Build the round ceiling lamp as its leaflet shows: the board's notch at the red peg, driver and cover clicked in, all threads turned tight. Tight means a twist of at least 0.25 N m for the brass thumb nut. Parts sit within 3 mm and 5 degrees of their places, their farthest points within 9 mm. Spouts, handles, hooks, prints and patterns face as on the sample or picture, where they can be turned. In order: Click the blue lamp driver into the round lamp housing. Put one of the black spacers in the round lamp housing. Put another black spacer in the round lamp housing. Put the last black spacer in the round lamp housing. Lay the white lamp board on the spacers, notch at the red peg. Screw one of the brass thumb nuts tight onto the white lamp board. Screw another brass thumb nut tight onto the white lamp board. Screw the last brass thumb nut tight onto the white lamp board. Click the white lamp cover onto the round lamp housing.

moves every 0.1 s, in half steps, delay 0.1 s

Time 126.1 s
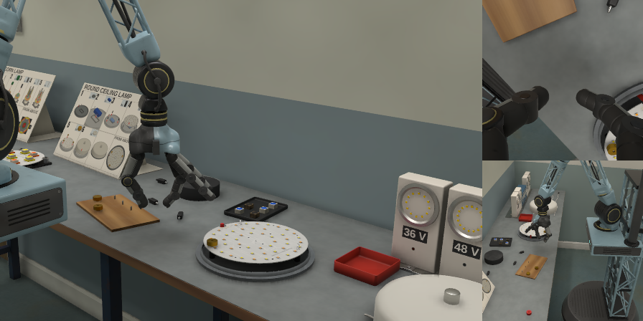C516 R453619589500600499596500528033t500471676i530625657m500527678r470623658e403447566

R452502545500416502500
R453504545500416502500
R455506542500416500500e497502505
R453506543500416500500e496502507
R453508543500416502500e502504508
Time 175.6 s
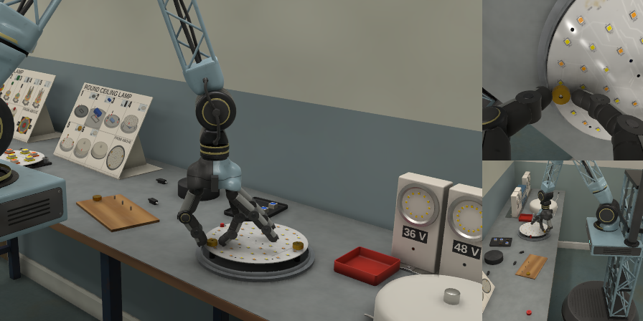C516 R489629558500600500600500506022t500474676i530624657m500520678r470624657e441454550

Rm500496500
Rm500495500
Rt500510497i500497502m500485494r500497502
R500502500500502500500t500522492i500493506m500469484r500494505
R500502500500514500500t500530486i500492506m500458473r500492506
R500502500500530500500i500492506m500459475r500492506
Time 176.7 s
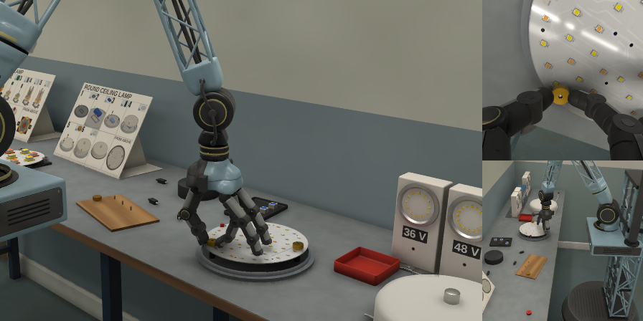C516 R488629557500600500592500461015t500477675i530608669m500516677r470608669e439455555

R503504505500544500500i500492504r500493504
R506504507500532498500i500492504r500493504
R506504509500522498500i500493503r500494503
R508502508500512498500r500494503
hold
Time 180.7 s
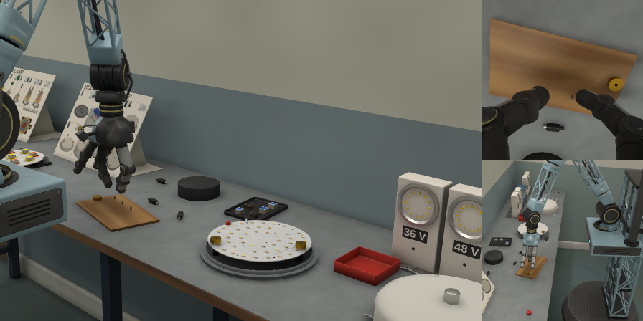C516 R421623631501600500423501564032t500472676i530624657m500526678r470625656e414453572

R455522550500414502500
R456522548500420502500
R461520543502430501500
R471516532502450500500
R481510521502470500500
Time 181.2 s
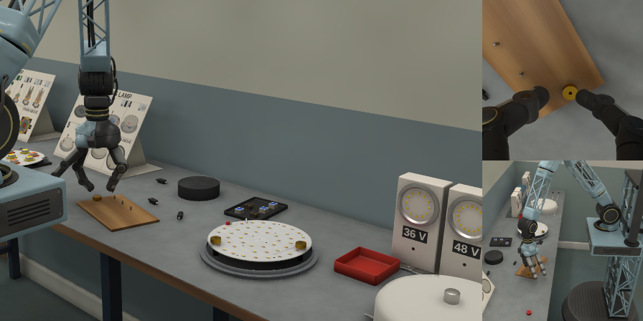C516 R409629644500600500400500496032t500472676i530624657m500526678r470625656e420461582

R490506511500486500500
hold
hold
hold
R498514499
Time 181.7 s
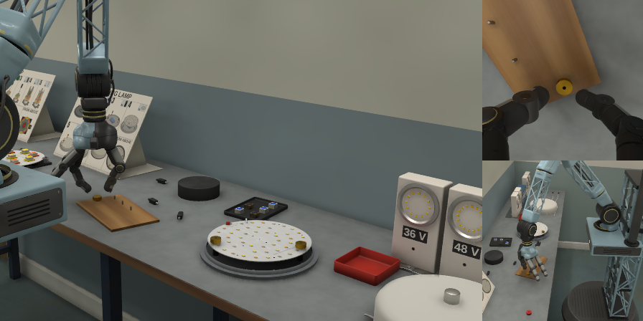C516 R407630646500600500401500486032t500472676i530624657m500526678r470625656e421463584

R496528499
R496530501500500502500
R500524500
hold
R500504500
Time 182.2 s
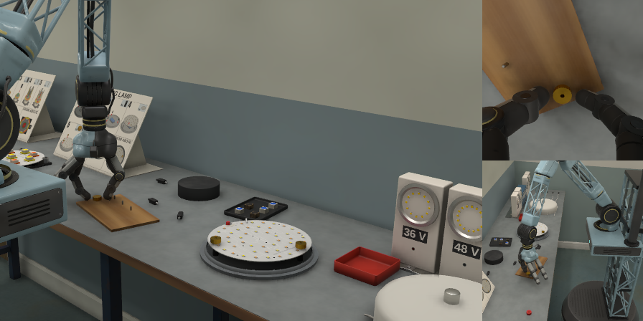C516 R407636645500600500401499487031t500472676i530624657m500526678r470625656e421467588

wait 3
R500500500t500499500
hold
hold
Rt500503500m500497500
Rt500504500m500495500
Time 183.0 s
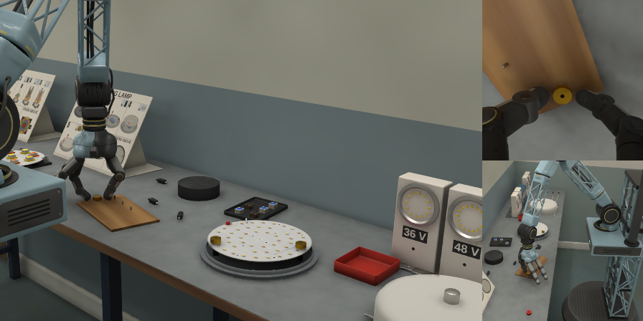C516 R407636645500600500401500487032t500471676i530624657m500526678r470625656e421467588

Rt500504500
Rt500505500m500495500
Rt500504500m500495500
Rt500505500m500495500
Rt500505500m500495500
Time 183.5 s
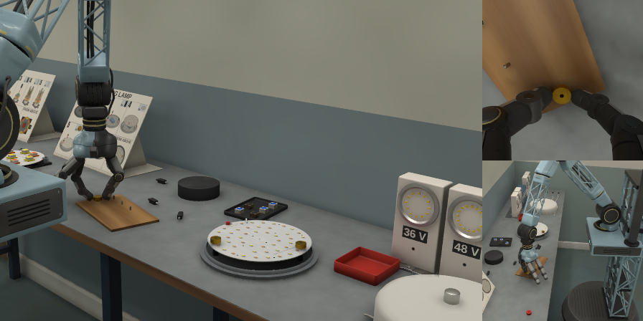C516 R407636646500600500401500487020t500476676i530624657m500519678r470625656e421467588

Rt500502499m500497499r500499501
Rt500505498i500495505m500493497r500493506
Rt500506497i500493506m500492496
R500488498t500507498i500493506m500491497r500492506
R503466497i500492506r500492506
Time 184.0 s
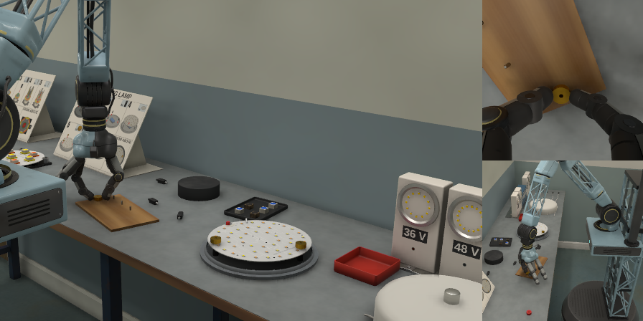C516 R407636645500600500401500487018t500477676i530619662m500518678r470619662e421467588

R524450488500498500500i500492506r500492506
R552444470500494500500i500492506r500492505
R580448457500490500500i500492505r500492505e532464428
R595458450500484500500i500493504r500492505e534470430
R600472448500480500500r500492505e541480434
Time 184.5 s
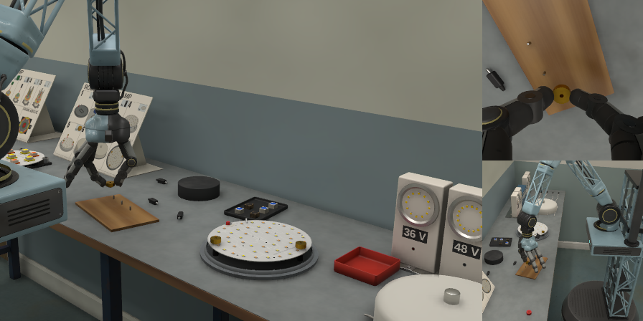C516 R419623639500600500402500481018t500477676i530607670m500518678r470607670e425459575

R602480446500480500500i500494503r500492505
R603486443500480500500i500494503r500493503
R605492443498478500500
R607498442498478499500i500495502r500497501
R609500442500478498500
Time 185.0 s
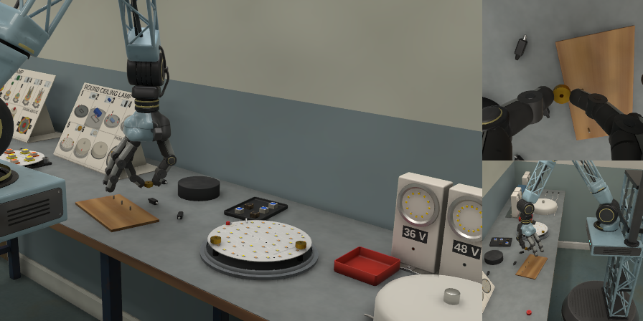C516 R447619624499600500408499461018t500477676i530599674m500518678r470596675e438455557

R607500442500478500500i500496502r500498501
R606502445500480500500
R602504446500480498500
R598504447500478498500
R597504449500478498500
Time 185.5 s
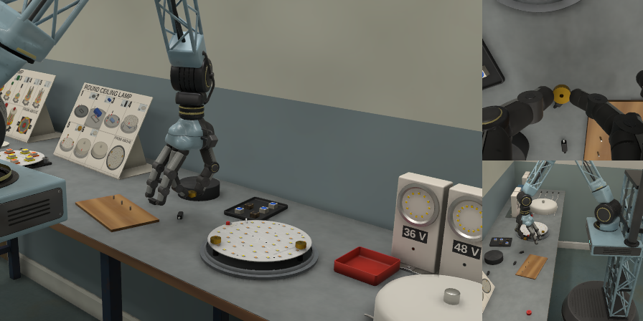C516 R475619609499600500417500444018t500477676i530595676m500518678r470595676e452458542

R593506450500478500500
R589508453500480500500
R585508454500480498500
R574508459500480498500
R556506469500486498500e532522461
